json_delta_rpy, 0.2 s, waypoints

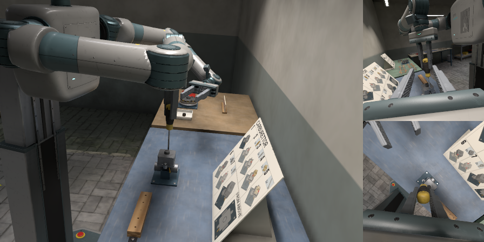R 414 122 253, 0 0 -100, 75 -66 0, 33. L 450 262 286, -17 -99 -3, -99 17 1, 56. Base. Camera 743 -910 660, -25 90 -37, 96 29 6

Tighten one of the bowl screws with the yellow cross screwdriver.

{"right": {"position": {"x": -0.8, "y": 0.0, "z": -1.4}, "rotation": {"roll": 0.0, "pitch": 0.1, "yaw": 35.0}, "grip": 0.00}, "left": {"position": {"x": 0.0, "y": -0.1, "z": 0.0}}}
